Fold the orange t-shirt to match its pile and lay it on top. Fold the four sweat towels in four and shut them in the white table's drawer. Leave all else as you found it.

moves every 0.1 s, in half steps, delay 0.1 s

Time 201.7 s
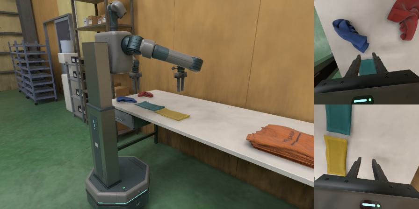C517 R553600670500600500573500569042e566531585 L445607720500600500573500569045e390501772

hold
hold
hold
hold
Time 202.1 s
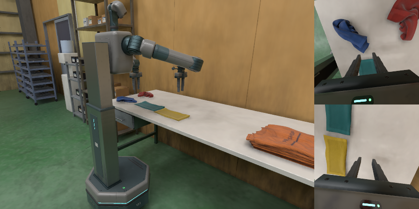C517 R553600670500600500573500569042e566531586 L445607720500600500573500569045e390501772

L500500497
hold
hold
hold
hold
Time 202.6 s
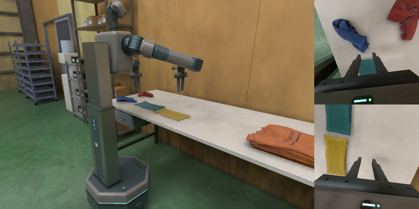C517 R553600670500600500573500569042e566531586 L445607720500600500573500569045e391501772

R482500505501510499500 L504498504
R466502512501520499500 L510496512
R448504520500532500500 L518496519
R438504524500538500500 L519496524500498500500
R434506526500542500500 L522496526
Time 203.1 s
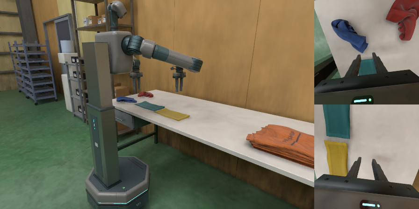C517 R549601671500600500579500562042e565533588 L447607722500600500573500569045e391501772

R430506527500542500500 L522494526
R431508526500544500500 L522494526
R431506526500542500503 L522494526
R430506527500542500500 L522494526501498499500
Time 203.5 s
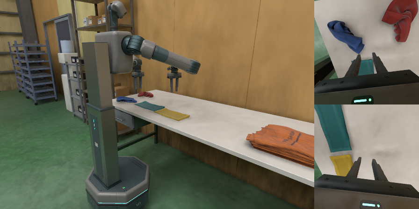C517 R538602676500600500592500540042e563537595 L451606727500600500572500569045e391499772

R430506527501542501500 L523494528
R431508526500544500500 L523494528
R431508526500544500500 L523496528
R431508526500544500500 L522496526
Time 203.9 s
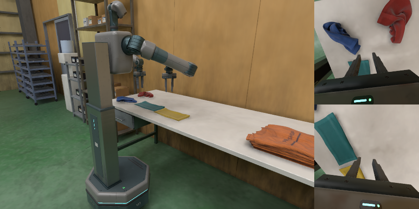C517 R526604681500600500599500516045e559542603 L455605732500600500572500570045e392498772

R431506526501542499500 L522496526500498500500
R431506526501542499500 L522494526
R430506525500542500500e467526549 L523494528e513490498
R431508526501544501500e473508552 L522494526
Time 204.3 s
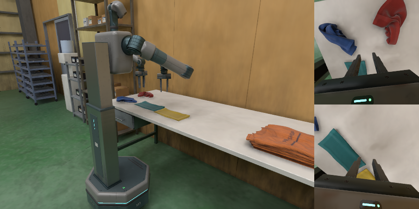C517 R515605686501600500600499490045e553548611 L459605737500600500571500570045e393498772

R431506526501544501500e476500552 L523494528
R433506527500542500500e470506555 L523494525
R431506526500542500500e470506555 L523494525
R431508526500542500500e470500555 L523494525500498500500
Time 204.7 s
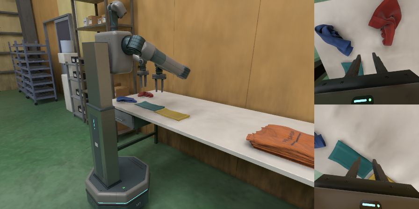C517 R503607691500600500594500465045e549549620 L463604742500600500571500571045e395496772

R431506526500544500500e468504552 L523494528
R431508526501544501500e460514548 L525494526
R433506525501542501500e462512546 L523494525
R441506521503536500500e472496545 L520494522
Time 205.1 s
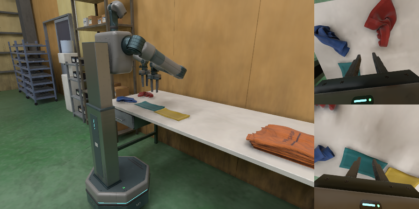C517 R491608696500600500582500443045e543550629 L467604747500600499570501571045e397496772

R452504515501530499500e477494539 L516494518
R471502511500520500500 L510496510501498499500
R486500503
hold
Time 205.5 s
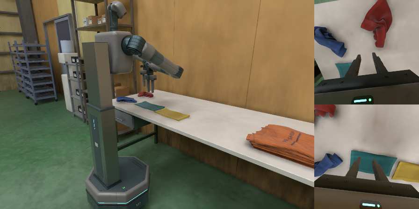C517 R483609699501600500570500428045e538551636 L470603750500600499570500571045e398496771

hold
hold
hold
R501498496
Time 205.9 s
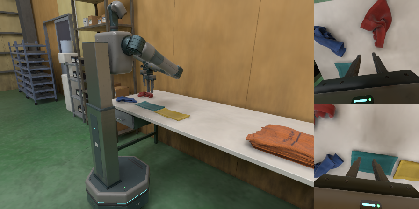C517 R482609700500600500569500427045e538551636 L470603750500600500570500572045e398496771

L500498497
L501498496
R501498496
hold
hold
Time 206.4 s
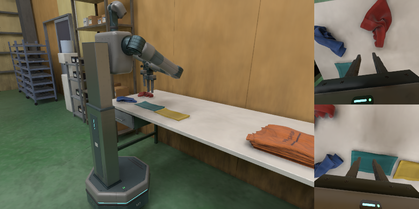C517 R482609699500600500569500427045e538551636 L470603750500600500570500572045e398496771

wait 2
B497507500
B491518500
B484532499
B479542500
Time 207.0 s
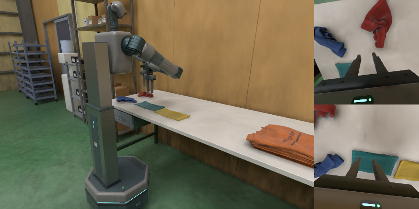C517 R479610701499600500569501427045e531551638 L467603751500600500570500572045e391496774

B475551500
B472555500
B472556499
B474552500
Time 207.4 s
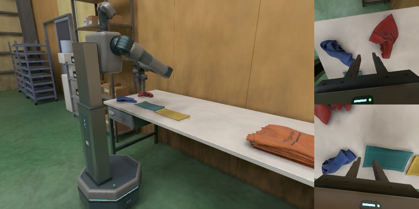C517 R458609708500600500569500427045e514551645 L446603759500600500570500572045e374496780

B478545500
B482536500
B488525500
B494512500
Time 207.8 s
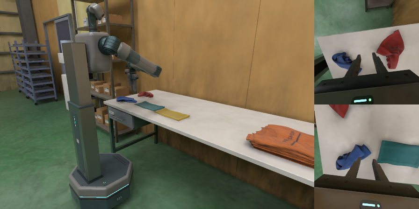C517 R436609717500600500569500427045e491551653 L424603767501600500570500572045e352496789

hold
hold
hold
hold
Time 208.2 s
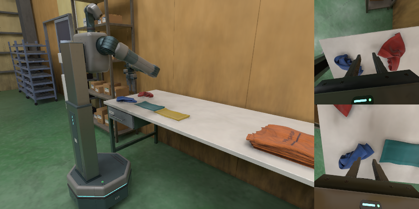C517 R435610717500600500568500427045e490551653 L423603767500600500570500572045e351496789

hold
hold
hold
hold
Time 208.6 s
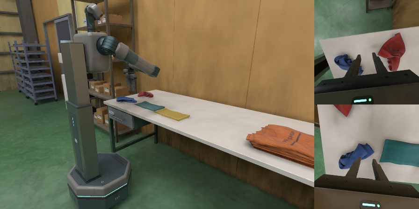C517 R434609717500600500568500427045e490551654 L422603768501600500570500572045e350496789

hold
hold
hold
hold
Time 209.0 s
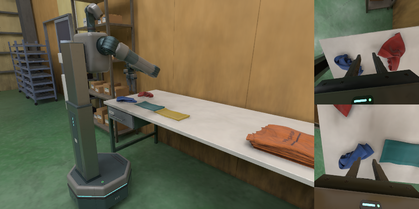C517 R435609717500600500568500427045e490551653 L423603768500600500570500572045e350496789

R493512507
R486526515500500500497
R479542522
R477552525
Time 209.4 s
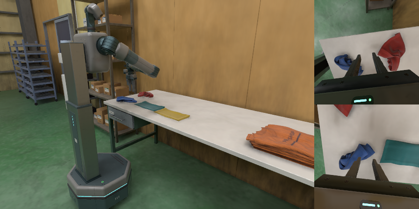C517 R434611718500600500569500427042e489551654 L422603768500600500570500572045e350496789

R479560522
R485566516
R492568509
R497570503
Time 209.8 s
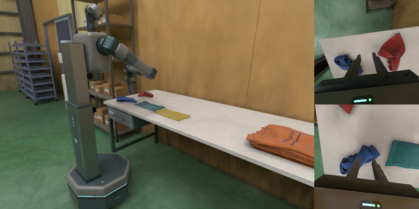C517 R430621722500600499568499427042e483556657 L422603768500600500570500572045e350496789

R499562499
R500550497
R500530497
hold
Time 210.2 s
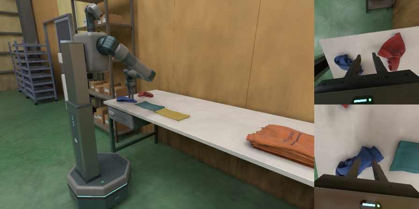C517 R430632723500600499568500427042e480560655 L423603768500600500570500572045e350496789

R499502499
hold
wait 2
R500502497
R500508497
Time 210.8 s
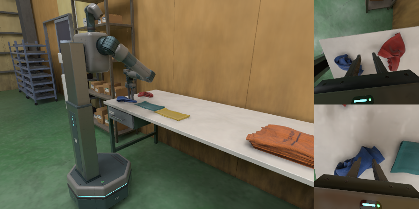C517 R430634723500600500568500427042e480561655 L423603768500600500570500572045e350496789

R500514497
R500514497
R500512497
R500506497
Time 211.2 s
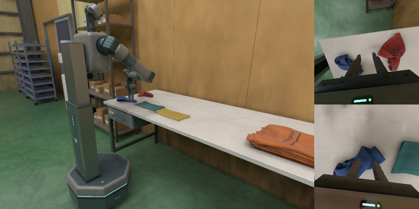C517 R430636723500600500569500427042e479562655 L423603768500600500570500572045e350496789

R500500497
R500500497
R501502499
hold
hold
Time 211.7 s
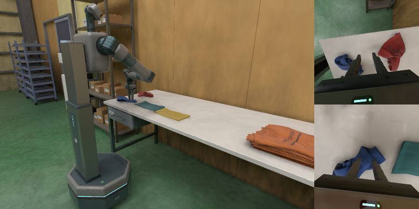C517 R430637723500600500569500427042e479562655 L423603768500600500570500572045e350496789

R500502497
hold
R500504497
R499504499500500500490
R497504500500500500490
R494502503500500500490
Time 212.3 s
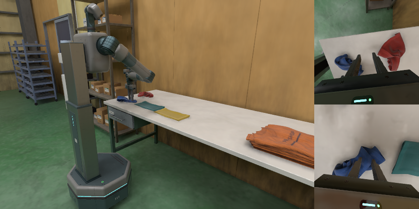C517 R430637723500600500569500427033e479562655 L423603768500600500570500572045e350496789

R494502503
R495502506500500500492
R495504506
R495504506501500499494
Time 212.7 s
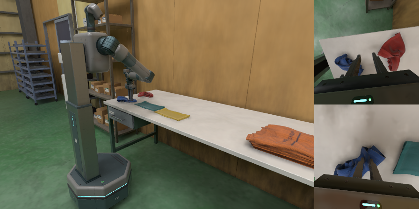C517 R429637724500600499569499427021e478562656 L423603768500600500570500572045e350496789

R493502504
R493502504503500500492
R492502506501500501500
R493504504501500501494
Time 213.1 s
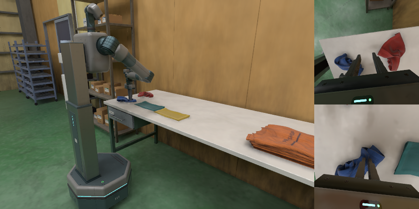C517 R428637725500600500569500427012e477562657 L423603768500600500570500572045e350496789

R493504504500500500494
R494504503500500500495
R496502502500500500495
R497504500500500500495
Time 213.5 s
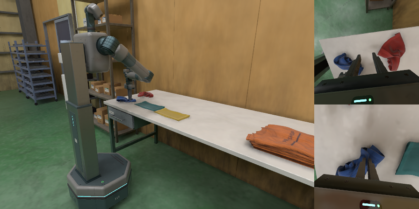C517 R427637726500600500569500427009e476562658 L423603768500600500570500572045e350496789

hold
R500504497
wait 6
R500500497
R500488497
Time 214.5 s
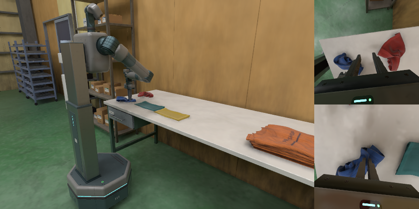C517 R427637726500600500569500428009e476562658 L422603768500600500570500572045e350496789

R500474497
R501460496
R503450491
R507448484
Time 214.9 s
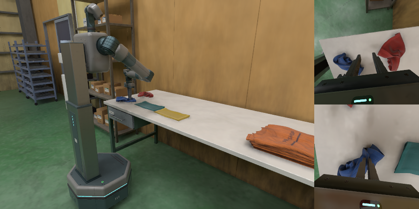C517 R427632726500600500569500427009e478560658 L423603768500600500570500572045e350496789

R511452477
R515454473
R515456470
R516458468
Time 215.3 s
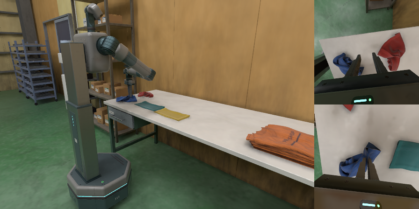C517 R428625723500600500569500427009e481558657 L423603768500600500570500572045e350496789

R516460468
R517460467
R519462465
R520464464
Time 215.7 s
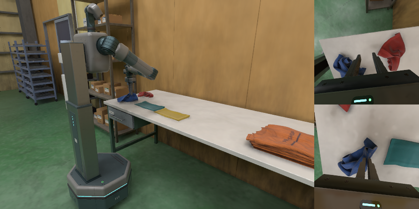C517 R431618718500600500569500427009e486556654 L423603768500600500570500572045e350496789

R523466464
R520470467
R516476471
R509486481
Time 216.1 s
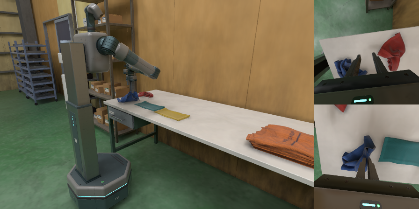C517 R435613712500600500569500427009e491554650 L423603768500600500570500572045e350496789

hold
hold
R500498497
hold
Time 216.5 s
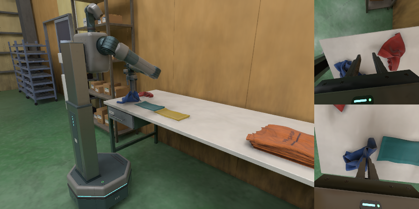C517 R436612711500600500569500427009e492553648 L422603768500600500570500572045e350496789

hold
hold
hold
R501496499501492501500 L498496493496492496500
R503494497501484501500 L495496490493482493500
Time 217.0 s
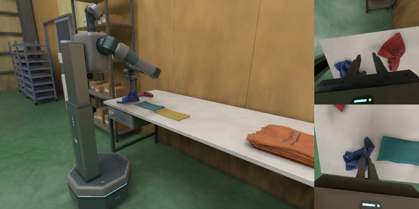C517 R436612711500600500569500428009e492553648 L423603768501600499569500572045e350496789

R504490498503474503500 L493494487487472490500
R504488498503468503500 L491492483484466488503
R506486500504464501500 L492492482481462488500
R507488498504464501500 L490492482480460486500
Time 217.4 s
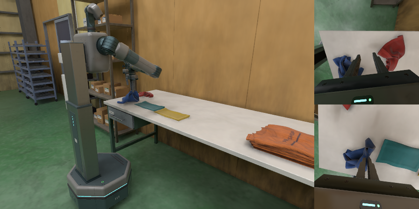C517 R437610711499600501580502441009e494550648 L421602766508599492555503584048e342498790

R507488498504464501500 L491492483478462488500
R507488498504464504500 L492492482477462489503
R507486498504464504500 L492494482477462492500
R507486498506464503500 L492494482477462492500e458514498
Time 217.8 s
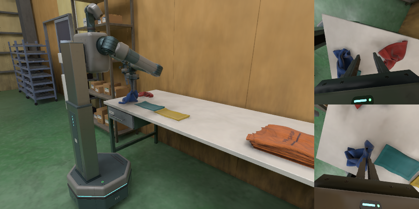C517 R438609711497600503590504456009e496548647 L420602763516597483538510592051e334500790

R506486500506464503500 L492492482476464494500e455512499
R506488500504464501500 L490492482474464492503e456510497
R507490498504464501500 L490492482473464494500e455518496
R507488498506464500500 L491490483473464494500e457514496
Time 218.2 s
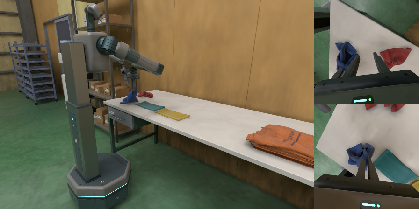C517 R439607712495600505597506479009e499544645 L418601760526592472515524596054e324503790

R507486498506464500500 L491492483473466497500e459520494
R507488498507464501500 L491494483472466498503e462520494
R506486500507464501500 L492492482470466499500e462516494
R507488498507464501500 L491494483469466498500
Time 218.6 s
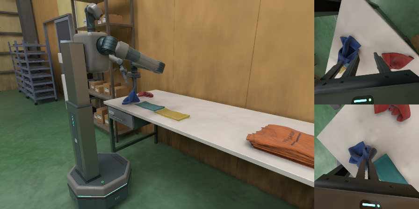C517 R440605712493599508600507499009e502541644 L417600758534587464496540592057e317505789

R507486498506464500500 L491492480469468498500
R507486498506464500500 L491492483467468500503
R504488498506464500500 L492492482469470501500
R506488500506464500500 L491492483468470502500
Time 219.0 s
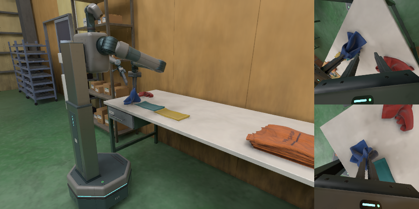C517 R441603712492599509598507518009e503539643 L416599756541580456481554582060e312508788

R506488500506464500500 L491492480468472502500
R508486500507464498500 L492492482465472502503
R507486498508464500500 L490492482463472504500
R507486498508464500500 L491492483465474505500
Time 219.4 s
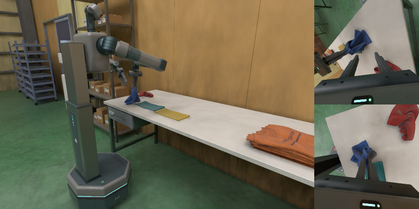C517 R442601713490599511592505538009e505537642 L414598753548571449468569565063e306511786

R504490498506468500500 L492492485469478504500
R504492498506474500500 L494494486475482504500
R503494497
L498496493492494500500
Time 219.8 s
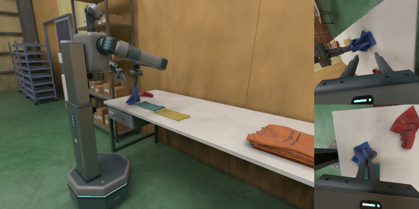C517 R443600713488598513584503554009e507534640 L413597751553563443458578547063e302514785

hold
hold
L500498497
hold
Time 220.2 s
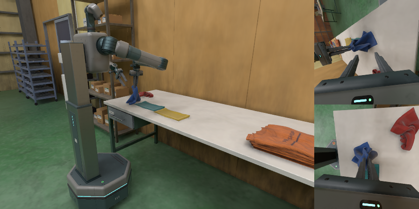C517 R443599713488598513584503555009e507534640 L413597751554561443458579544063e301515784

hold
hold
hold
hold
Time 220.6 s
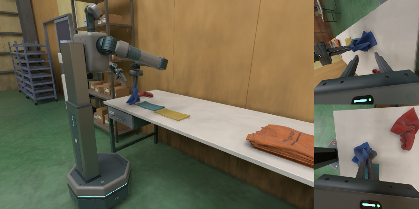C517 R443599713488598513584503555009e507534640 L413597751554561443458579545063e301515784

hold
hold
hold
hold
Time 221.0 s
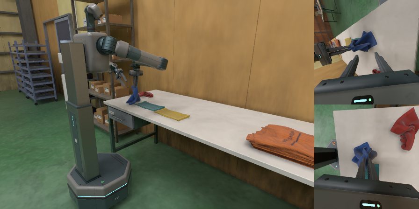C517 R443599713488598513584503555009e507534640 L413597751554561443458579545063e301515784

hold
hold
hold
hold
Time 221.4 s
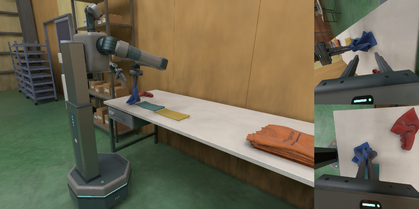C517 R443599713488598513584503555009e507534640 L413597751554561443458579545063e301515784

R503500491504498504500 L508506486509504505497
R504502484510498510500 L516516474519506512500e547478517
R506504476516498515500 L526524461529508516495e576462525
R508506471520498519500 L530530454536510520493
R508506471522498521500 L532534451537510521500
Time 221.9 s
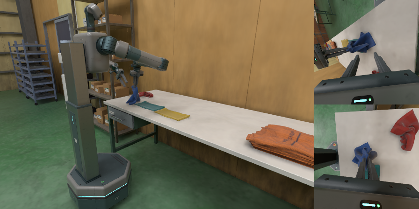C517 R444600711482597519583505555009e510537630 L416600747548571448455571554053e311510788

R506506473522498521500 L530538451539512523497e629462520
R505506477520498519500 L530542454536512523500e626490512
R504506479520500519500e512518415 L528544455536512523497e627508502
R505506480519500518500 L528548455538512524500e637514497
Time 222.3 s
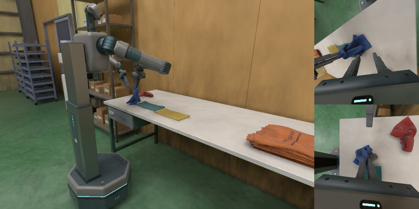C517 R445601707472592529582507557009e512540618 L420606740536584460451554569050e327505790

R505506480519500518500 L530548457538512524500
R505506480519498518500 L530552457538514524500
R504506481517498516500 L528556455535514524496
R504506484517498516500 L526558455533514526500
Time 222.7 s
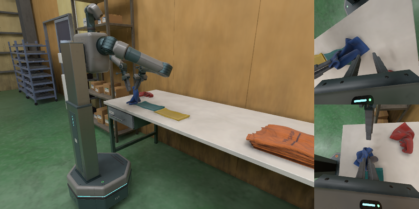C517 R446603704463585539581509557009e513543604 L425615733521595477451530582047e350508789

R502506486516500515500 L523558458532514525500
R502506489515500514500 L520552464528512523500
R503504491510500510500 L515544470523510519500e610522447
R500502494507500507500 L508526480e571512462
